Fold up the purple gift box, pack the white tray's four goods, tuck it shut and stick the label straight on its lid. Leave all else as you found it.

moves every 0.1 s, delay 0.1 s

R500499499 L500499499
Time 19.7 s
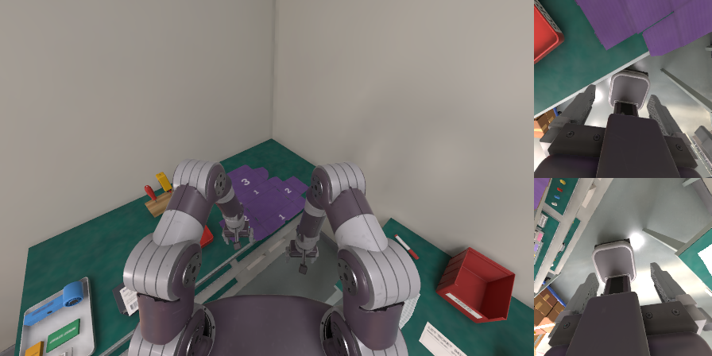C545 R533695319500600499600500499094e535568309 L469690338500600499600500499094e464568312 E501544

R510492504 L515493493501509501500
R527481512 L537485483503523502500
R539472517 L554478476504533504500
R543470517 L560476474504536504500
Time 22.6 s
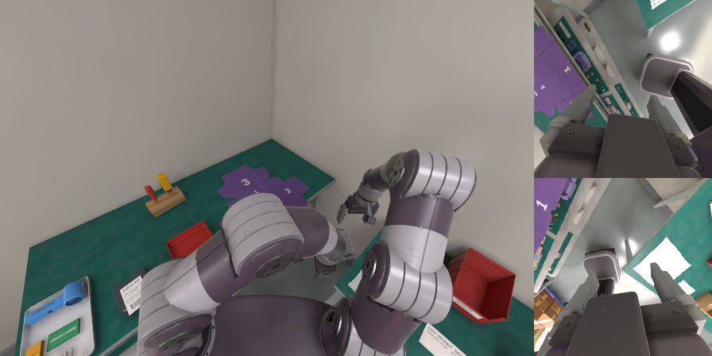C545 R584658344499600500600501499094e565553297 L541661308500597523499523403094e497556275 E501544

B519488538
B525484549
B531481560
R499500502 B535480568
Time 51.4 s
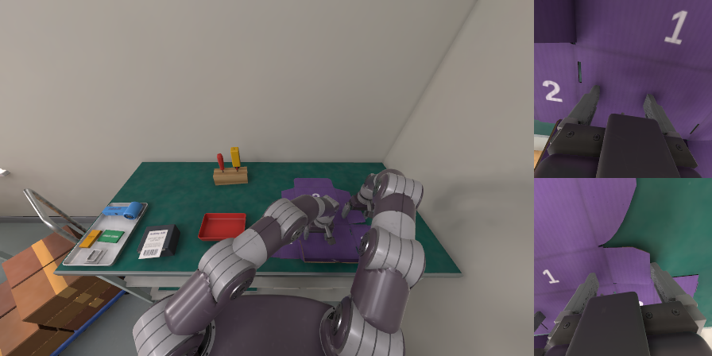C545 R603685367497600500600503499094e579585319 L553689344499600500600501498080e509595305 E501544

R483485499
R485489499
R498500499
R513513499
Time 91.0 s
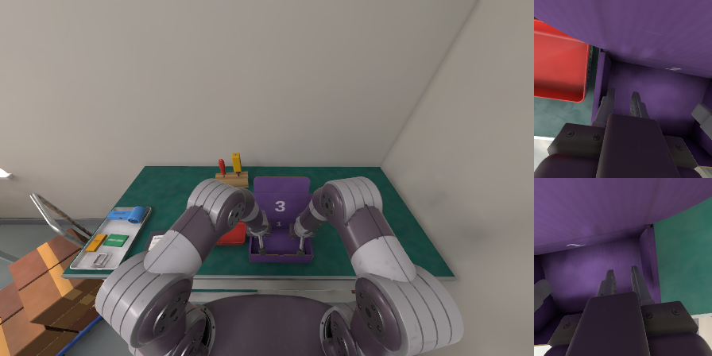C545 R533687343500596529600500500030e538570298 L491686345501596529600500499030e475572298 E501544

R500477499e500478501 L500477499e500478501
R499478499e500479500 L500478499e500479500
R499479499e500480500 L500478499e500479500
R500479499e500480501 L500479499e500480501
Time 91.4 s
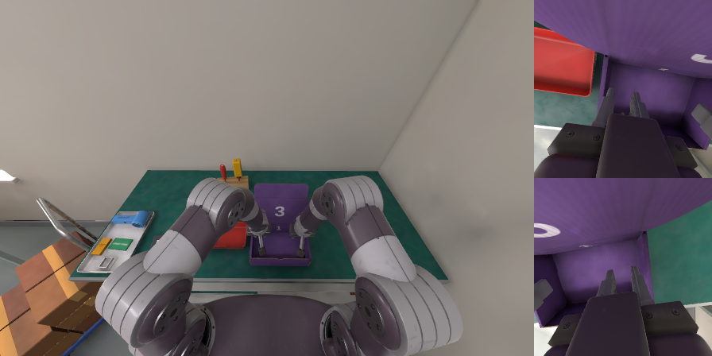C545 R533687343500596529600500500030e538569298 L491685345501596529600500499030e475571298 E501544

R500479499e500479501 L499479499e500480501
R500479499e500479500 L499479499e500480501
R499479500e500480500 L500479499e500480501
R500479500e500480500 L500480499e500480501
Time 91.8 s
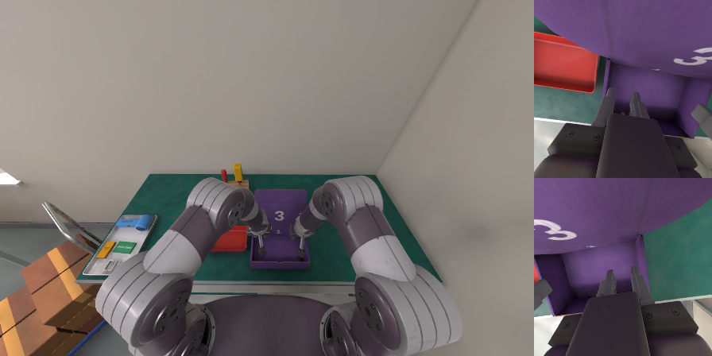C545 R533687343500596529600500500030e538569298 L491685345501596529600500499030e475571298 E501544

R500482499e500483500 L500482499e501483501
R500488499e500488501 L500488499e501488502
hold
hold
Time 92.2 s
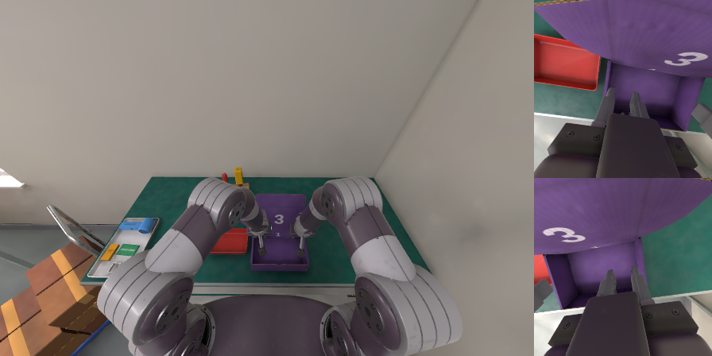C545 R533688343500596529600500500030e538569298 L491686345501596529600500499030e475571298 E501544

hold
hold
hold
E488500
E462500
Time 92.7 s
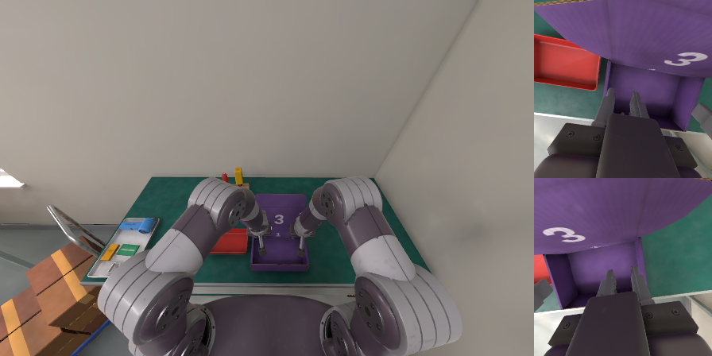C545 R533688343500596529600500500030e538568298 L491686345501596529600500499030e475570298 E500544

E428500
E401500
E389500
E398500
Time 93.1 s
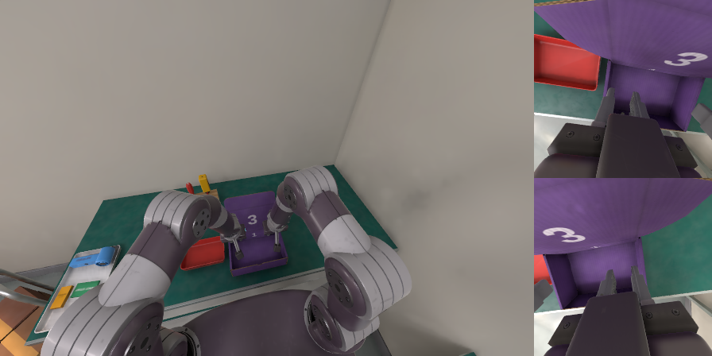C545 R498688348492596528596500528030e516568306 L457686337492596528596500527030e456571288 E484544

E426500
hold
hold
L500499499
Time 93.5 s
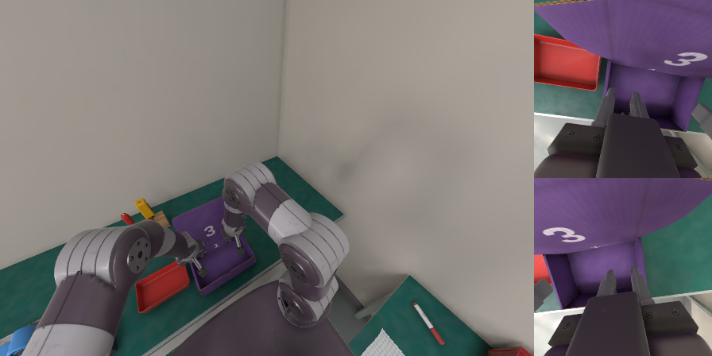C545 R461688342484596524583500556030e490568308 L425686320484596524583500555030e438570272 E466544

hold
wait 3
E508500
E530500
E561500
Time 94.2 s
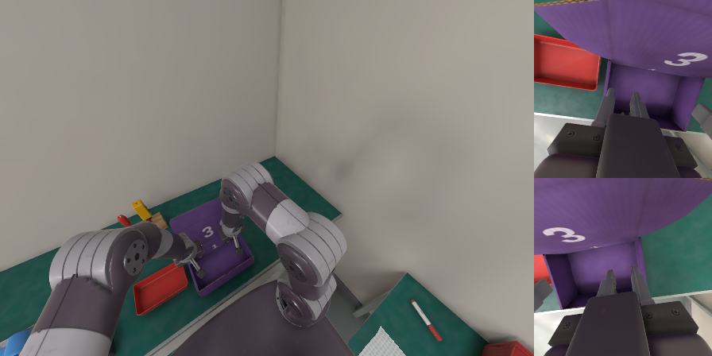C545 R461688342484596524583500556030e490568308 L425686320484596524584500555030e438570272 E466544

E596500
E625500
E644500
E651500
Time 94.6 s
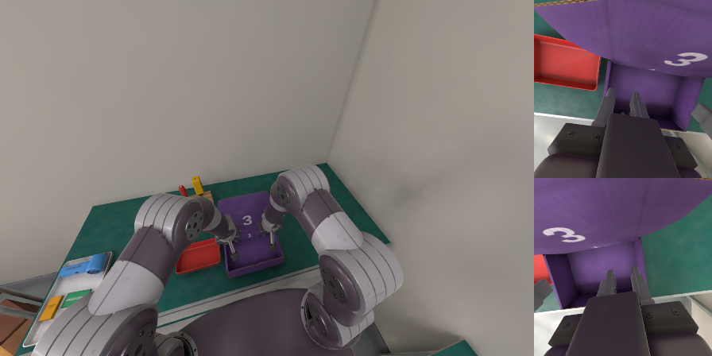C545 R509688347494596529598500519030e523568304 L468686341495596529598500518030e462570292 E489544

E647500
E631500
E605500
E570500
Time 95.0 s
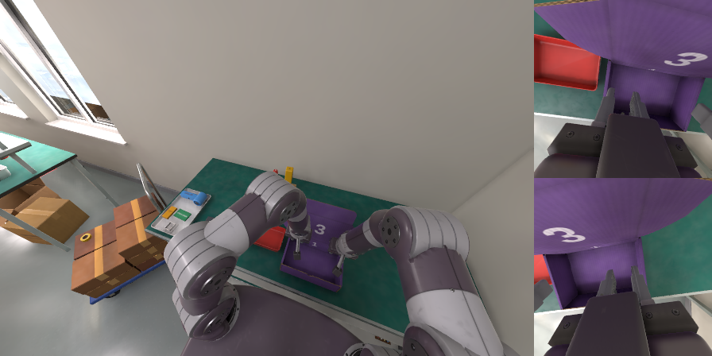C545 R577688320512596527592500460030e564568277 L539686338512596526591500459030e507570302 E524544

R499499499
hold
hold
hold
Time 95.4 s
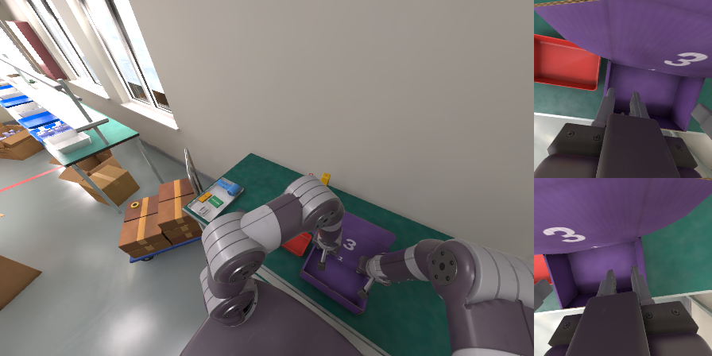C545 R593687304516596524583500444030e572568264 L559686329517596524582500443030e520570299 E534544

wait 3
E490500
E466500
E437500
E417500
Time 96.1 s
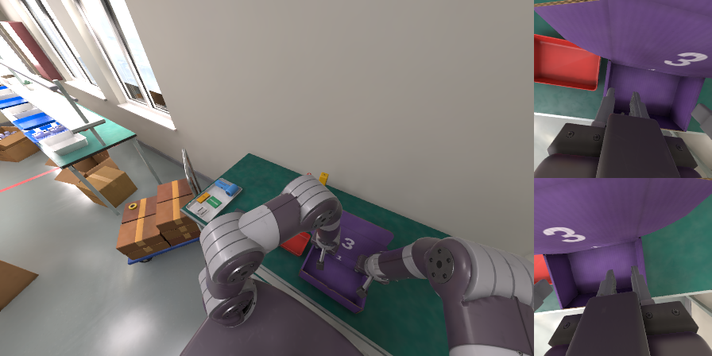C545 R590687307515596525585500447030e571568267 L555686331516596524584500446030e518570300 E532544

E419500
E443500
hold
hold
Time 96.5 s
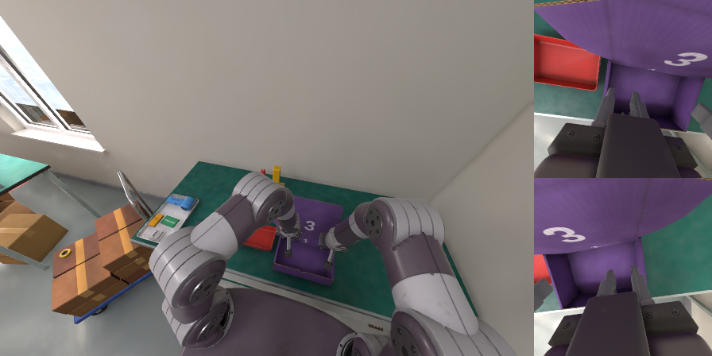C545 R560687332507596529597500477030e554568287 L519686343507596528597500475030e493570302 E514544

hold
hold
hold
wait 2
Le498503498
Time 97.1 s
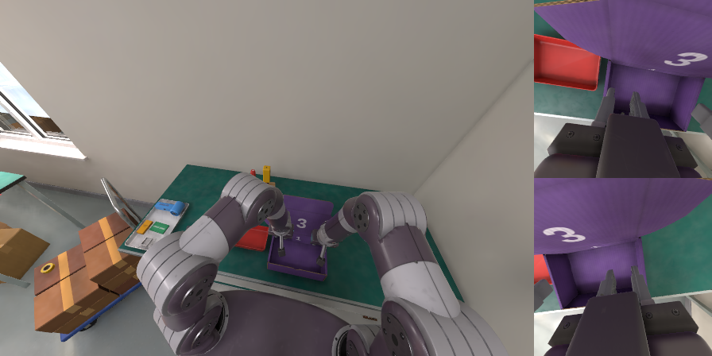C545 R555687334506596529598500481030e552568289 L514686344506596528598500480030e490570301 E512544

hold
hold
hold
R503499498500498500500 L495498499500500500540
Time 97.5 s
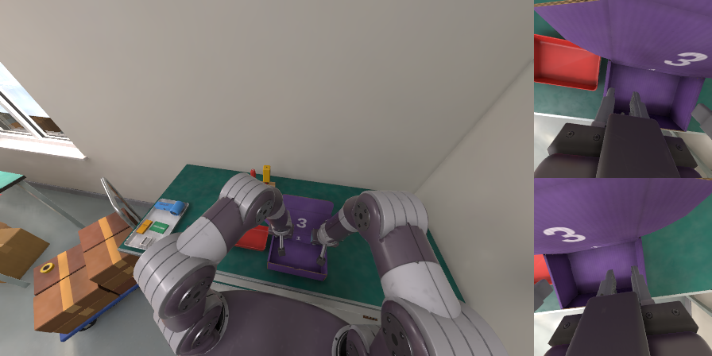C545 R555687334506596529598500481030e552567289 L514685344506596528598500479030e489570301 E512544

R518495490498486498500 L474494494498501501540
R534490482495473496500 L452490488495502502540e470485495
R543487478494466495500 L440488484493502502534e459488486
R545487476493464495500 L437488484493502502500
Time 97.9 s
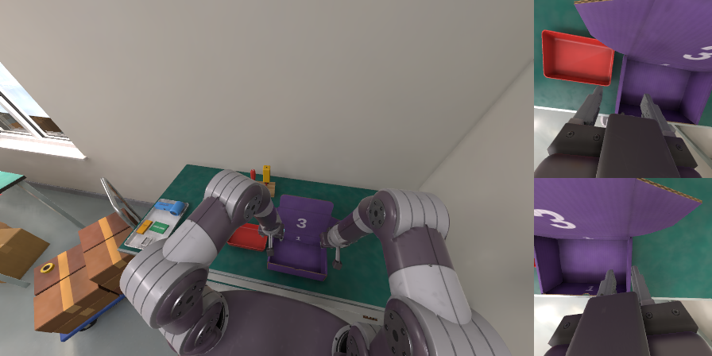C545 R564685329501597526600497506030e557565287 L501683341505597524597500478084e483567300 E512544

R545488476493464495500 L436489484493502502500
R546489477493464495500 L435489486493502503500
R546489477493465494500 L435490489493502503500
R547488475493464494500 L433491492494502503500
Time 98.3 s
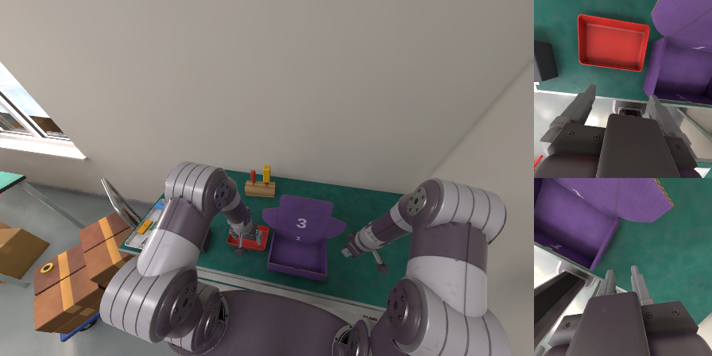C545 R583680321496599516583495555030e571559286 L476679335504599514597499474094e469560299 E512544

R546488474493465494500 L433494498495502503500
R546488475493465494500 L434496503495501503500
R547488476492465494500 L435499509496501503500
R544489478493467495500 L435500512497501502500
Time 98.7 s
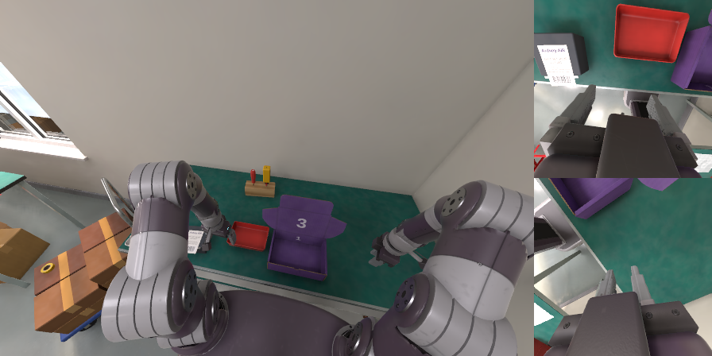C545 R602675311497600506545496589030e581556282 L449677335503600506596499472094e455558299 E512544

R529492486495478496500 L435500513497501502500
L435500512
L434500512498500503500
R499499499 L434500512497500503500
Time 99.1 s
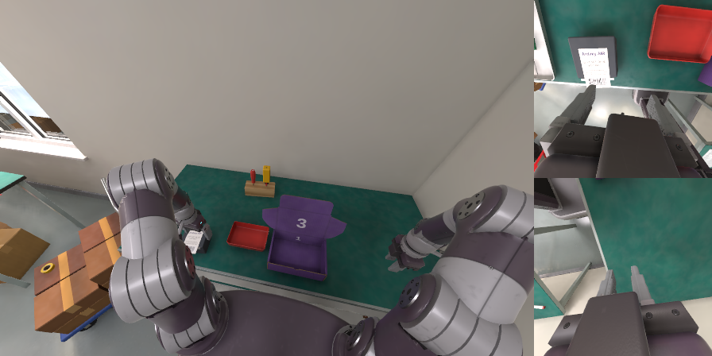C545 R612672307500600500521500598030e585556279 L423677341502600503596499471094e441562303 E512544

L436500513497501502500
L436500513498501502500
L436500512498501502500
L437499512498501502500
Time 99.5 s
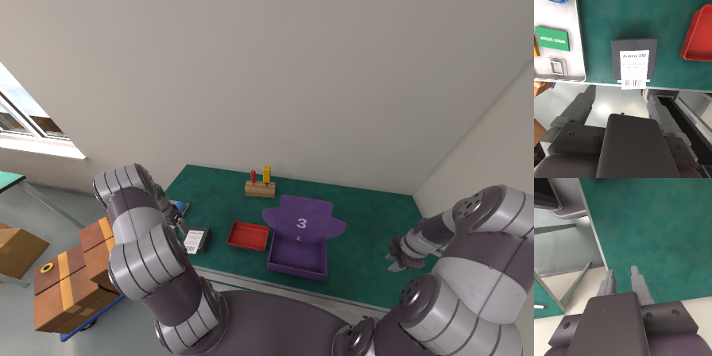C545 R612672307500600500521500598030e585556279 L396677346501600499595499470094e427569308 E512544

L437499513498501502500
L442500512498501502500
L462500507
L485500502
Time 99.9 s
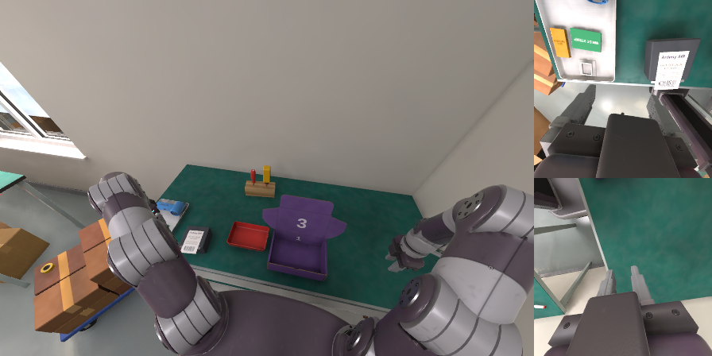C545 R612672306500600500521500598030e586556279 L372677351500600495595499469094e414581312 E512544

hold
L501498499
L500498500500500501500
L500499500
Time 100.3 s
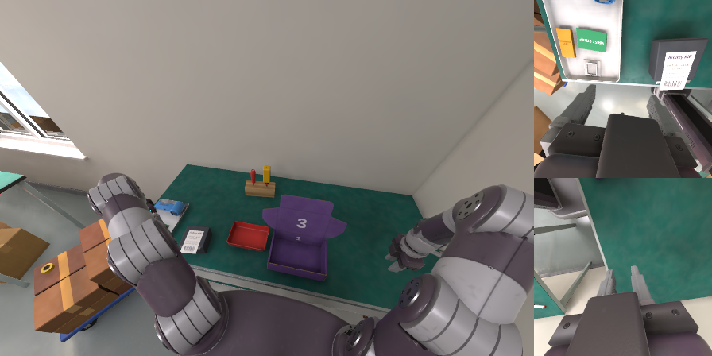C545 R612672307500600500521500598030e585556279 L370677352499600496595500469094e412583312 E512544

hold
hold
hold
R501500498 L500498498
L500498497
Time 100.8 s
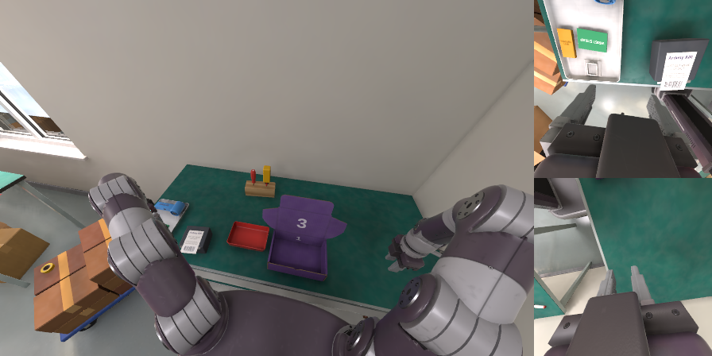C545 R612672306500600500521500598030e586556279 L370677352498600495595500469094e412583313 E512544

R501500498
hold
R501499499
hold
B500504500
B500517500
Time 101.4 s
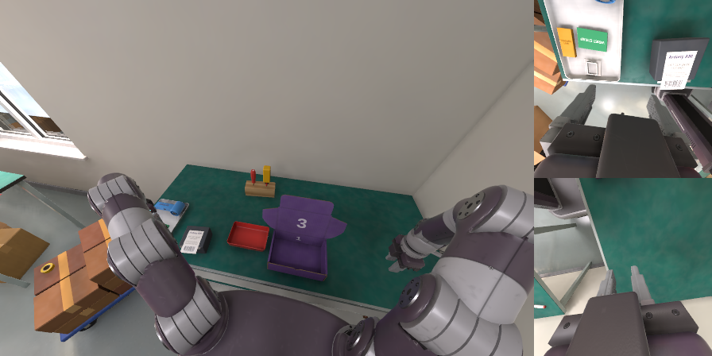C545 R612672306500600500521500598030e586556279 L370677351498600495595500469094e412583312 E512544

L499499499 B500533500
B500545500
B501550500
B501546500
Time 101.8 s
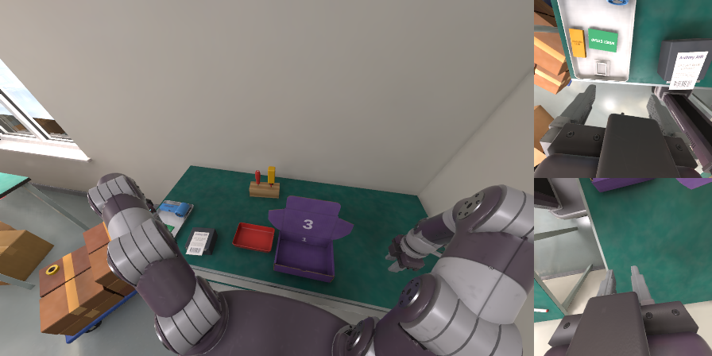C545 R611673307500600500521500598030e583556279 L369676351498600495595500469094e409583313 E512544

B500533500
B500516500
hold
hold
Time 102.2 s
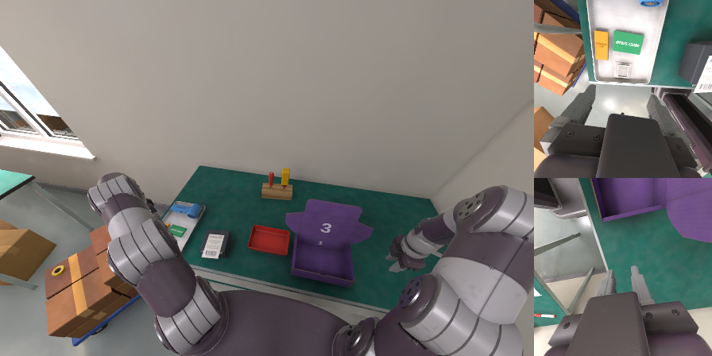C545 R615672306501600500521500598030e590556278 L372678351499600495595499469094e416582311 E512544

hold
hold
hold
hold
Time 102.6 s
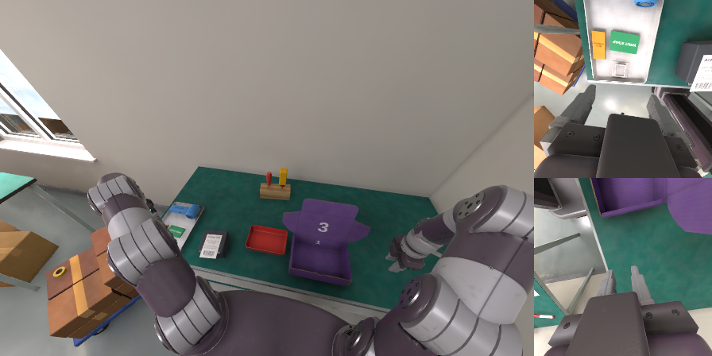C545 R612672306500600500521500598030e585556279 L370676351498600495595500469094e411583312 E512544

hold
hold
hold
hold
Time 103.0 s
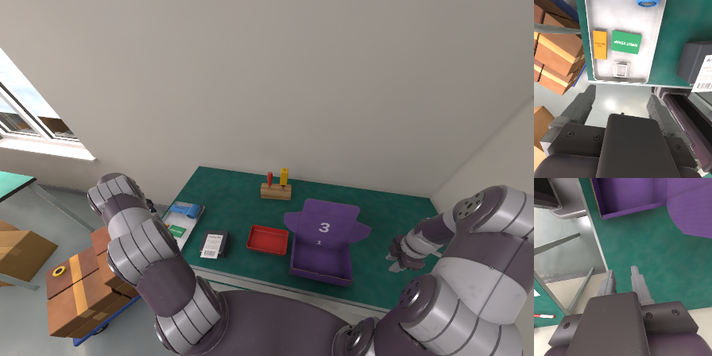C545 R612672306500600500521500598030e586556279 L370677351498600495595500469094e412583312 E512544

L501509505502485501477
L503519510504470502500
L504525513504464502500
L504524513504464502500
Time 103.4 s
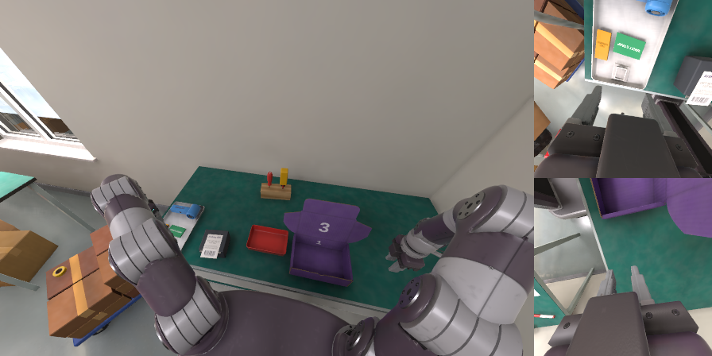C545 R612672306500600500521500598030e586556279 L371681354498600497599502489071e412585314 E512544

L505524513505463502500
L504524513505463502500
L504524512505464502500
L503524513505464502500
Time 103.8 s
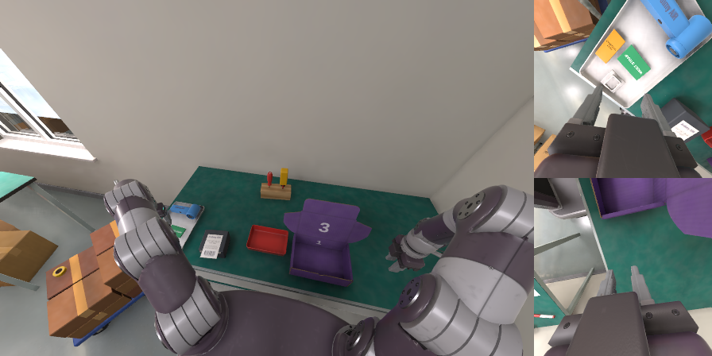C545 R612672306500600500521500598030e586556278 L372691359495600501591504541071e412593317 E512544

L504523513505464502500
L503523513505463502500
L504523512505464503500
L504521510504467502500
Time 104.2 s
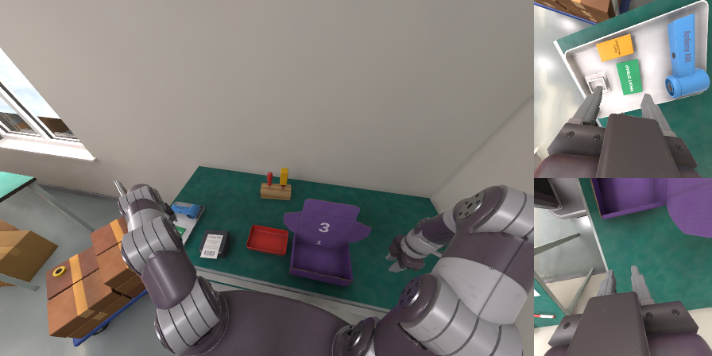C545 R612672306500600500521500598030e586556278 L373702365491599504558503581071e413602321 E512544

L502513506503479501500
L501504502502492501500
L500499500501498501500
hold
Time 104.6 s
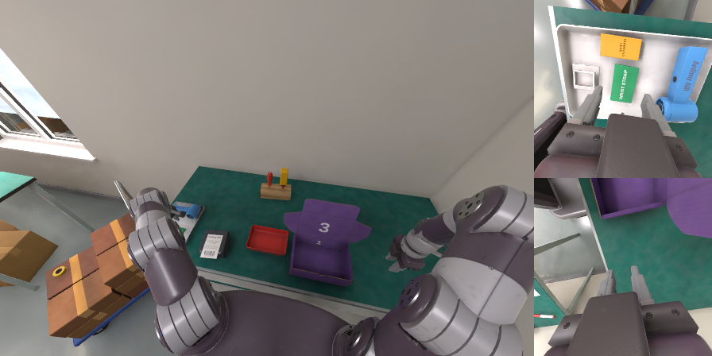C545 R612672306500600500521500598030e586556278 L374708368487599504529500596071e414608323 E512544

hold
hold
L499516500
L498532501500499500500
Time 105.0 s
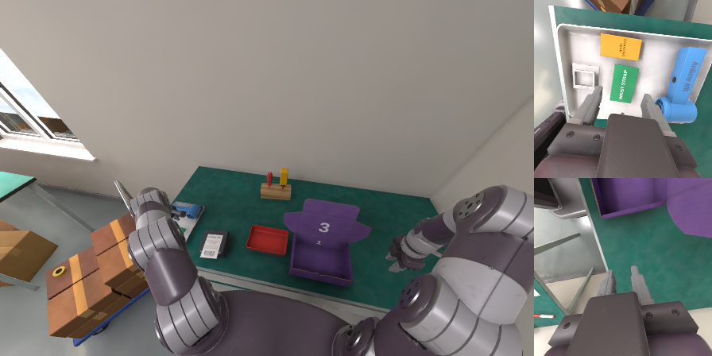C545 R612672306500600500521500598030e586556278 L374708369486599504529500596071e414608323 E512544

L499533500
L500525499
L501517499
L501512499
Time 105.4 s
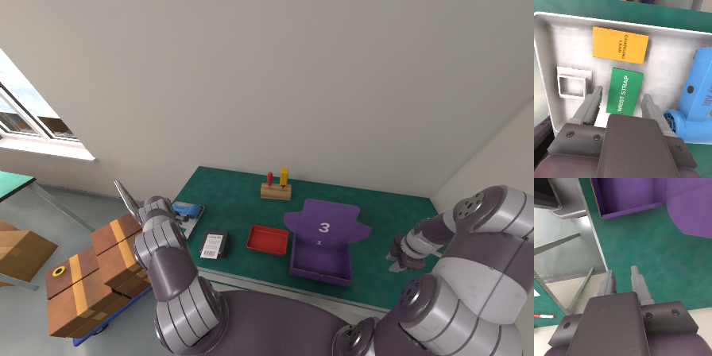C545 R613672306500600500521500598030e586556278 L374721369487599503528500596071e414620324 E512544

L500507499
L500504499
hold
L500501499
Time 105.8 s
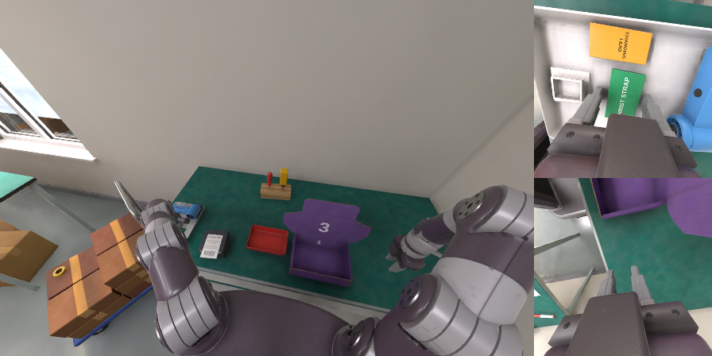C545 R612672306500600500521500598030e585556279 L373724369487599503528500596071e414624324 E512544

hold
hold
L500501499501500500497
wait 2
L500501500500500500497
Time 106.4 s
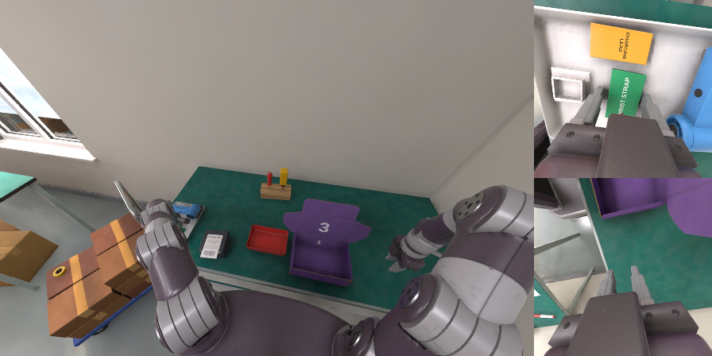C545 R612672306500600500521500598030e585556279 L373724369486599504528500596068e414624324 E512544

hold
L500501500501500500497
hold
L500501499501500500497
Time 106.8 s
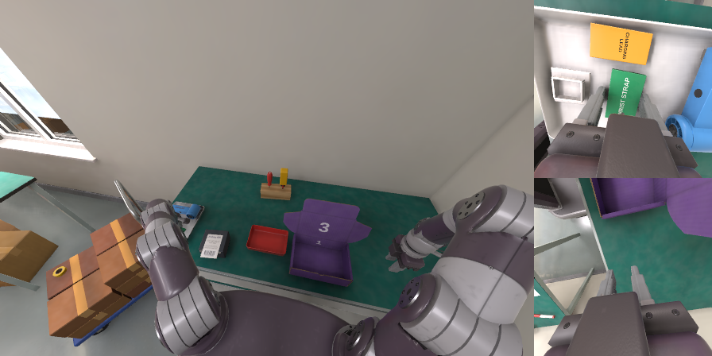C545 R612672306500600500521500598030e585556279 L373724369486599504528500596062e414624324 E512544

hold
L501501500500500500497
hold
L501501500501500500497
